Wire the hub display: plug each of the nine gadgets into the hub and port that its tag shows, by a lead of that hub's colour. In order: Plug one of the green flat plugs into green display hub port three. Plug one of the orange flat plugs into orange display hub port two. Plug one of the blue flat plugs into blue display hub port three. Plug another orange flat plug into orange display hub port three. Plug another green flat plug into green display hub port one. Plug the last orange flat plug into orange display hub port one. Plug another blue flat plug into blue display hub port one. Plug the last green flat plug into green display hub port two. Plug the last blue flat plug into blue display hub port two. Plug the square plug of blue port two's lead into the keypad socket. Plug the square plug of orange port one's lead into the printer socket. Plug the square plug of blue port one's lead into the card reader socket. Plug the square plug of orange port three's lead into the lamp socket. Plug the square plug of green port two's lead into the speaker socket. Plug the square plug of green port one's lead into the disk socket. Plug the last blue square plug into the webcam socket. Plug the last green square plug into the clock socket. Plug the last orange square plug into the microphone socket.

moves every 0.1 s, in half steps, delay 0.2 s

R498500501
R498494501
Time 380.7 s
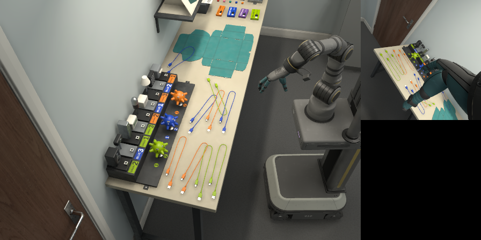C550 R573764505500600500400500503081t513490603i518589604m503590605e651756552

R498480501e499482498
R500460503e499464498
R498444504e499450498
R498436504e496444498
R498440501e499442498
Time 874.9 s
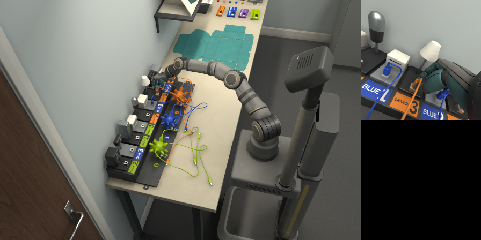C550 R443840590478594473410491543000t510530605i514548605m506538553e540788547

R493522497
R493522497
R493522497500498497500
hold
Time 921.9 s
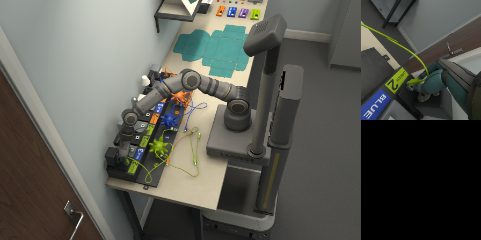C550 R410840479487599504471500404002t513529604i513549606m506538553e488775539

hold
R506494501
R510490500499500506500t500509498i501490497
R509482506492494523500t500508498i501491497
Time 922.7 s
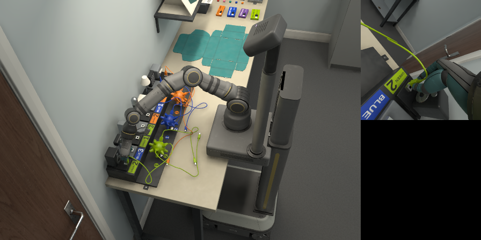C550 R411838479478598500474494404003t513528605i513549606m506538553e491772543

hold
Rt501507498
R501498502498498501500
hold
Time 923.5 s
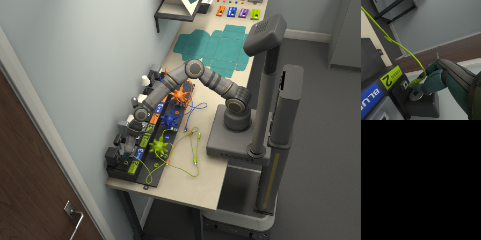C550 R411836480459591491483482403002t513528605i513549606m506537555e493772553

hold
hold
hold
R503498500
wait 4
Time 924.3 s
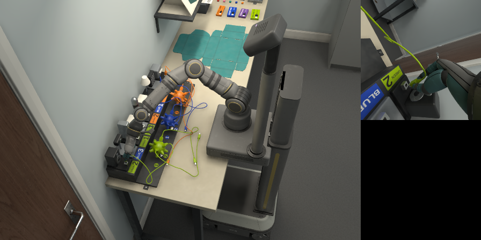C550 R411836480460591491483482403002t513528605i513549606m506537555e493772553

R501500502496506495500
R501500502493510490500
R501504502
R498506501
R498508501
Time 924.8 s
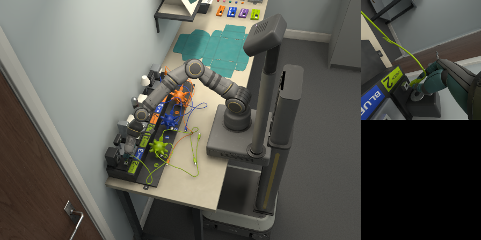C550 R411837480462592490479481404002t513528605i513549606m506537555e493771553

R498508501
R501506502500502497500
R501502502503502493500
R497500500507502483500
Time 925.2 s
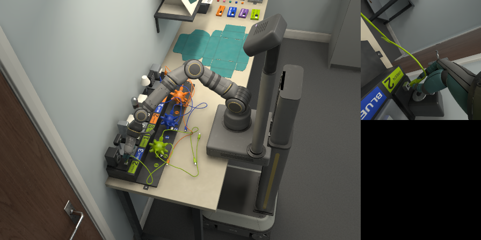C550 R411838480463592490478480405002t513528605i513549606m506537555e492772553

R494498499512502469500
R490496497515498459500
R489496498514494455500
R490498500509500461500
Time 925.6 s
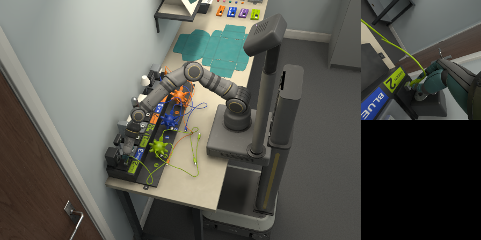C550 R411838480473596494475487404002t513528605i513549606m506537555e491772549

R492498503503510470500t501508498i502491497
R495500504500520483500t500507498i501492497
R495500504497522490500
R495502504498512497500
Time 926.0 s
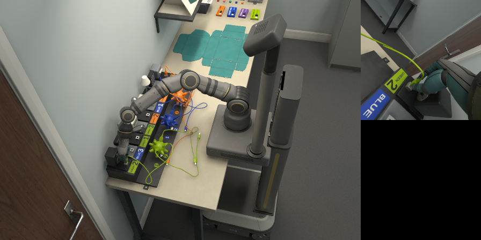C550 R410838480493600498472496404002t513528605i513549606m506537555e487777541

R492504503497500500500t501508498i501493498m500500501
R491504501497492500500
R491504501497492500500t502509497i502492497
R494504502t502510497i502490497m500500499
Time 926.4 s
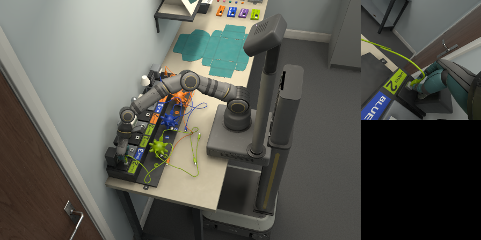C550 R409839480495600497466496406002t512528605i513549606m506537555e487777540

Rt502511496i502489496m500501498
Rt501512496i501488496
Rt502513496i502486495
Rm500500499
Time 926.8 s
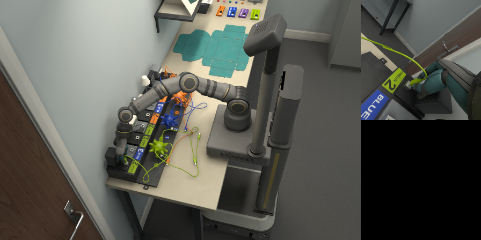C550 R408839480496600496469495405002t513529604i514549606m506538554e486779540

hold
hold
R498502501498502501500
R500502500498506501500
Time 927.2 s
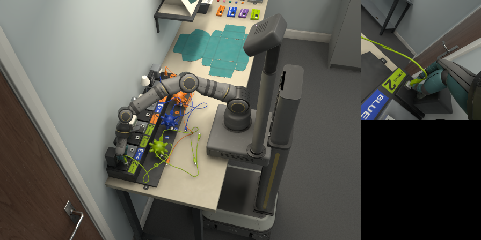C550 R408839480496600496469495405002t513529605i514549606m506538553e486780540

R500504500500508500500
R500504500500510500500
R500506503500512500500
R500506503499512498500
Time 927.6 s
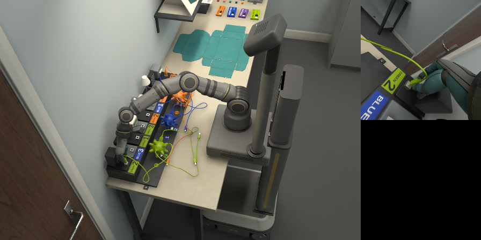C550 R408839480495600496466495406002t512529605i514548606m506538553e486779540

R500506503500506500500
R500506500500498500500
R499506498500490500500t504514496
R500506497500486500500
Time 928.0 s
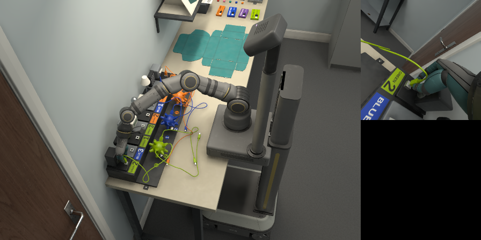C550 R408839480495600496461494408002t512529605i514548606m506538553e487778540

R502506499500494500500
R503506500500502500500
R502506503500506500500
R501506502500506500500
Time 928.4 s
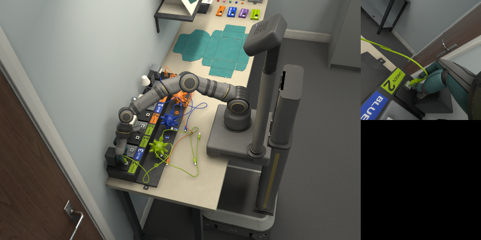C550 R408839480495600496466494406002t513529605i514549606m506538553e486779540

hold
R500506500500500500500
hold
hold
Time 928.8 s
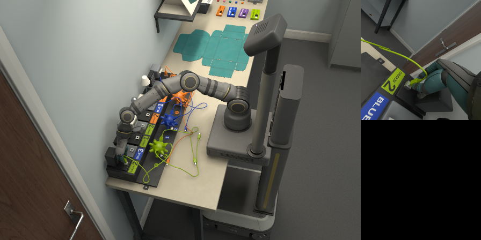C550 R408839480495600496463494407002t513529605i514549606m506538553e486778540

hold
R503512500500504500500t504520492i502480491
R504518499499510498500t505526488i504474487
R506518501t505527488i504473486
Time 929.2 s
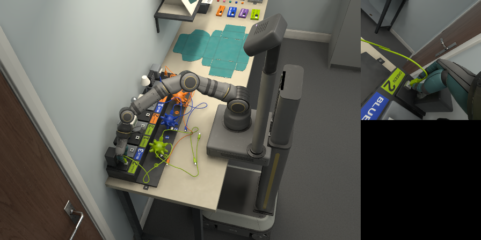C550 R408839480495600496463494407002t513529605i515549606m506538553e486778540

R502518503
R498516504t507526488
R495516504
R497516500
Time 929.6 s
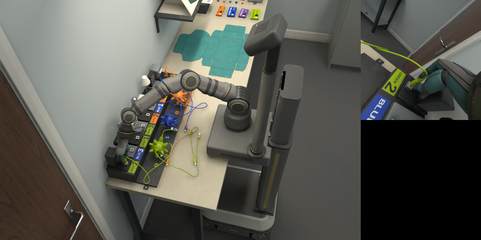C550 R408840480495600495459494409000t512530604i513549606m506538553e487777540

R499516498
R503516498
R504516499
hold
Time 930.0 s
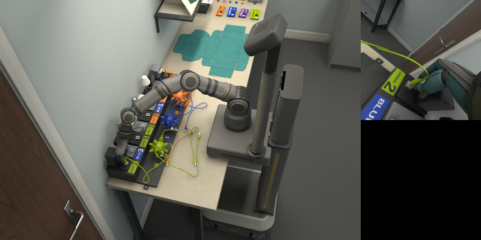C550 R408840480495600495459494409000t512530604i513549606m506538553e487777540

R501518502
hold
hold
hold
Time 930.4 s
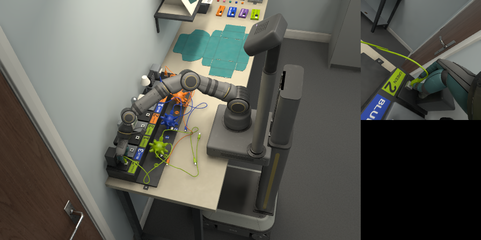C550 R408840480495600495459494409000t512530604i513549606m506538553e487777540

R501524502t509536479i509464476
R503530500t510540473i511460470
R504532502t507541472i510459468
R502530503502500499500
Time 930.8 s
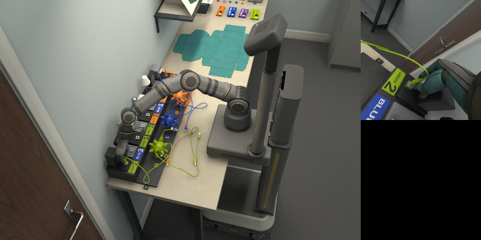C550 R408840480495600495459494409000t512531604i513549606m506538553e487777540

R500530503
R496528501
R496528498
R498528497
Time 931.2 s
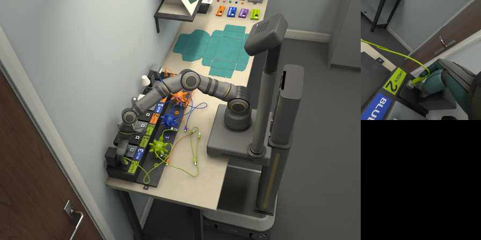C550 R408841480494600495458493409000t510535602i513552606m506538553e487777541

hold
R500530497
hold
R499530498
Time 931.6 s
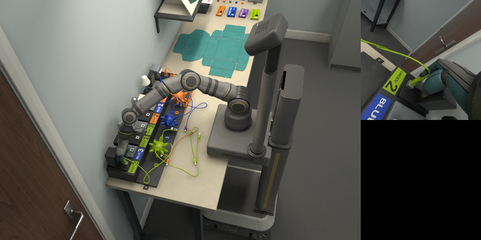C550 R408841480494600495458493409000t510535602i513552606m506538553e487777540

hold
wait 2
R498528501
R500528503t509535476i510455467
R501528504
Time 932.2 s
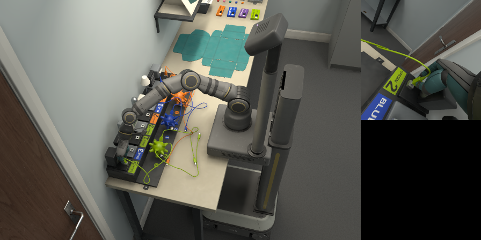C550 R408841480494600495458493409000t510536602i513553606m506538553e487777541

R504528505
R504530505
hold
R502532503
hold
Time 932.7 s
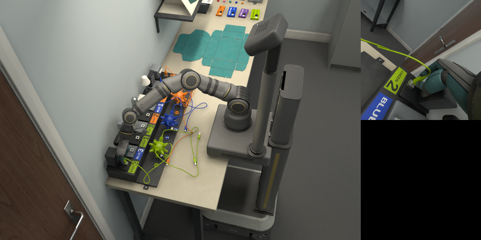C550 R409841480494600495458493409000t509538601i513554606m506538553e487777541

R500532503
R498532501
hold
hold
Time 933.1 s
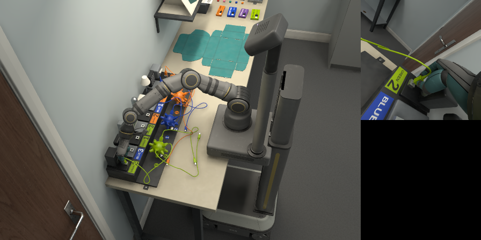C550 R409842481494600495458493410000t509539600i513556607m506538553e487777542

hold
R499528498t508527483i509455472
R499524498t508524486i508457476
R498520497t507522488i507460479
R498518497t507520490i507462481
Rt507520490i507463482
Rt506520490i506465483
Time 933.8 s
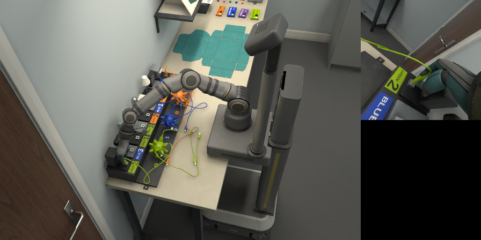C550 R409841481494600495458493409000t509538601i513555607m506538553e487777541

R501522502t506520491i506466484
Rt506520491i506467484
Rt506519491
R498522504i506468485
R497524502
R497524500
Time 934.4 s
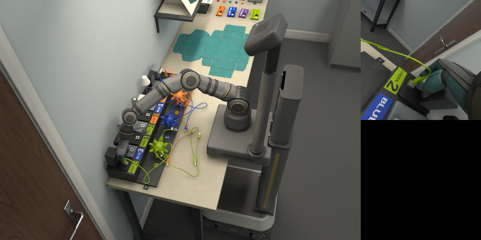C550 R409841480494600495458493409000t509536602i513553607m506538553e487777541

R499524498
R502524499
R503524500
R502526503
hold
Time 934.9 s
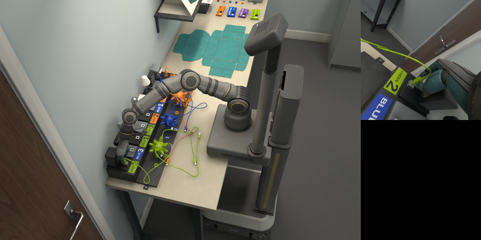C550 R409841480494600495458493409000t509535602i513553607m506538553e487777541

R500526503
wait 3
R500520503t507518492i506470486
R500516503t506516493i505472488
R500512503t506515494i505473489
R502508503i505474489
R504508505t505514495
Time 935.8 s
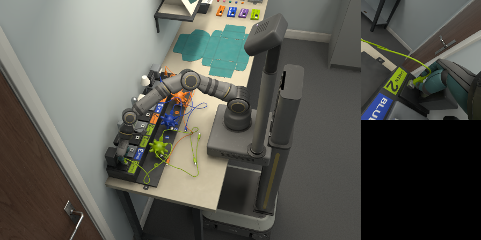C550 R409841480494600495458493409000t509535602i513553607m506538553e487777541

R505508506t505514495i504475490
Rt505514495
hold
R502510503t505513495
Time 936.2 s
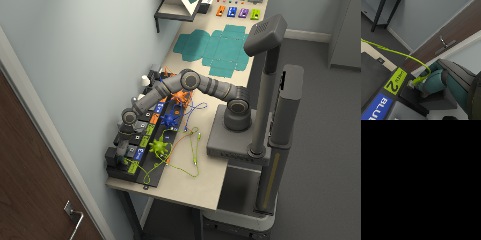C550 R409841480495600496458494409000t509535603i513553607m506538553e487776541

R501512502i501476490
hold
hold
hold
R502512506502502499500t505517492i503473488
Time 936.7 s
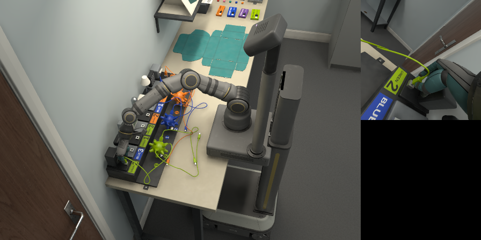C550 R409841480495600496458494409000t510534603i515552607m506538553e487776541

R501510509500506497500t505518492
R503510510499510498500i504472487
R501510512499512498500
R503512510
R504512509502506499500
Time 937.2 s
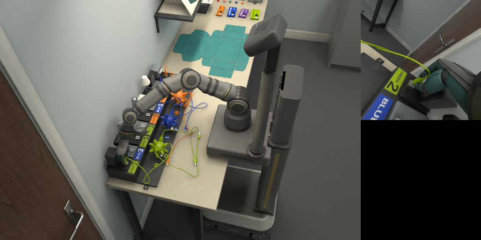C550 R409841480495600495455493411000t509534603i513552606m506538553e488776541

R503514510
R500514510
R497516510
R497516507
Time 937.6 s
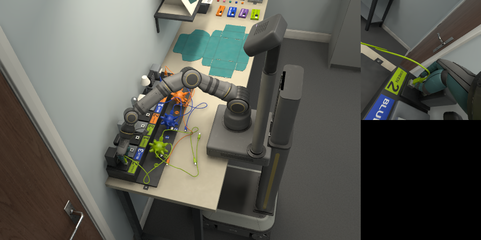C550 R409841481495600495452493412000t509534603i513552606m506538553e489774542

R502516506
R505518506
hold
R501518509
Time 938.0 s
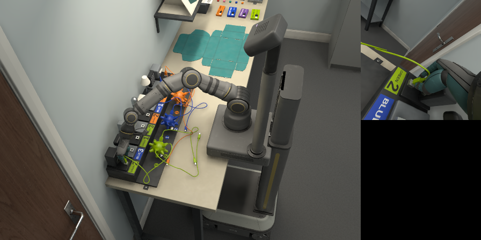C550 R409841481495600495452493412000t510534603i513552606m506538553e488775542

hold
hold
hold
R502518506
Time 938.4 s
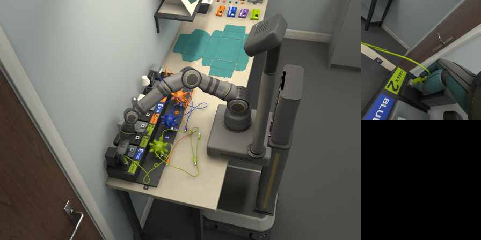C550 R409841481494600495452493412000t510534603i513552606m506538553e489774542

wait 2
R503520508t507528485i508464480
Rt508532481i509460475
R505522506t508532480i509459474
R505524506
R505526506
R505526506
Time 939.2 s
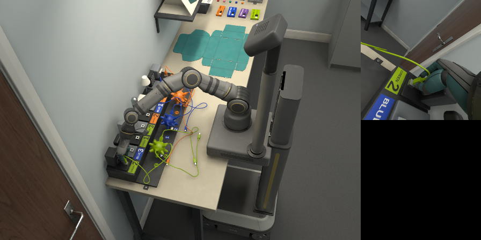C550 R409841481494600495452493413000t509535603i513552606m506538553e489774542

R503528508
R501528509
R501528509
hold
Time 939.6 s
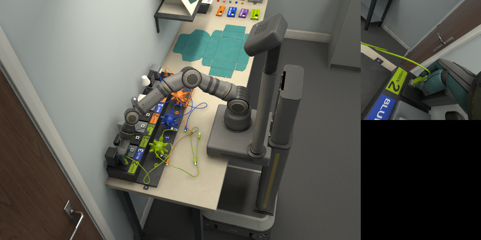C550 R409842481494600495452492413000t507536602i513553607m506538553e489774542

R501528509
hold
R500526507
hold
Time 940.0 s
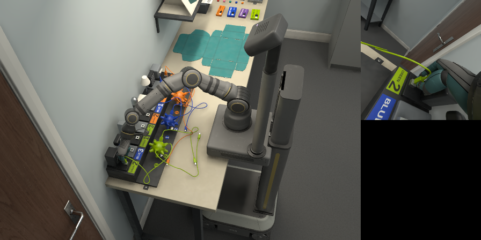C550 R410842481494600495452492413000t507537601i513554607m506538553e489775542

hold
R500522507503502498500
R501522504503506498500
R501522504502510496500
R500524503502512496500
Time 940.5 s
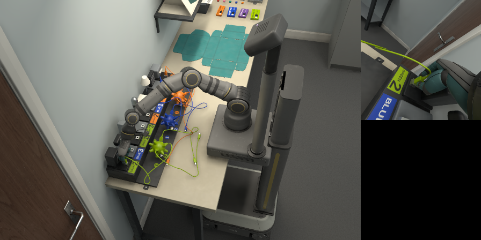C550 R410843481494600495452493413000t507537601i513554607m506538553e488775542

hold
hold
R501526504
hold
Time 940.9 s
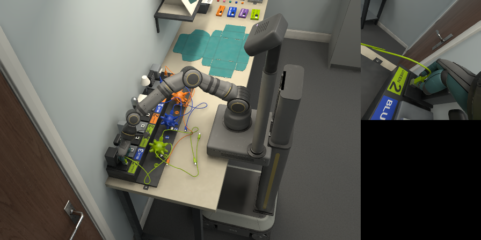C550 R410843481494600495447493416000t507537601i514554607m506538553e489773541

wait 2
R500514503
R498506501t510528483
R498504501t509519491i506467483m500499502
Rt507499500i501488495m500500505
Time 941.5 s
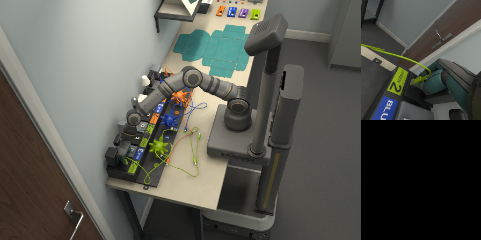C550 R410843481494600495446493416000t507537601i514554607m506538553e489773541

Rt506485503i499504499m500499506
Rt506483503i499507499
R501504504500500500500t505484502i500508499m499500504
Rt501493500i500505499m499500504
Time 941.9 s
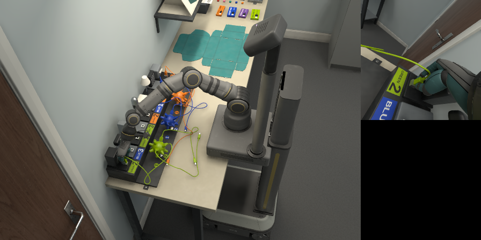C550 R410843480495600496446494416001t510531603i513553606m506537557e489773541

Rt500499500i500501500m499500504
R501496502m500500505
R494478505
R488452507
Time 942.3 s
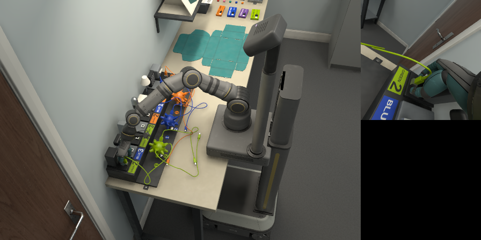C550 R410844481495600496446494416018t513518604i513560605m505537562e489773541

R480412510
R479378512m500500499
R483354510m500500497
R490346507m500500498
